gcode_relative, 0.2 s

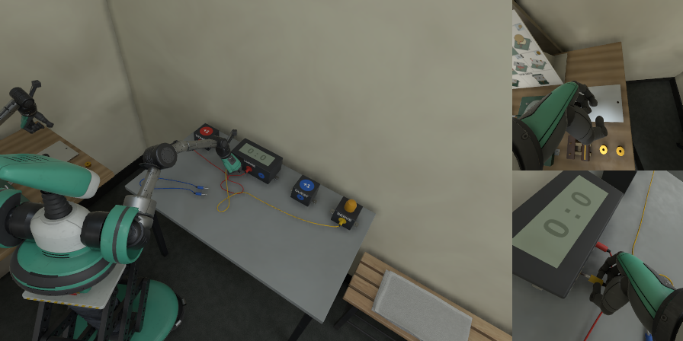R 646 -467 33, 35 20 -91, -41 -85 -35, 0, tips 18 36 105, 19 58 107, 7 45 63, -10 43 56, -22 42 51. L 541 339 259, 20 -35 -91, -6 -94 35, 12, tips 18 -28 107, 17 -67 108, 7 -43 74, -10 -40 66, -21 -39 60. Base. Camera -395 -617 1230, 66 2 -75, 11 -99 7

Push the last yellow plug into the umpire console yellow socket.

T1 G91 G1 X4.6 Y-2.1 Z0.1 A0.0 B0.0 C0.0 S0.0
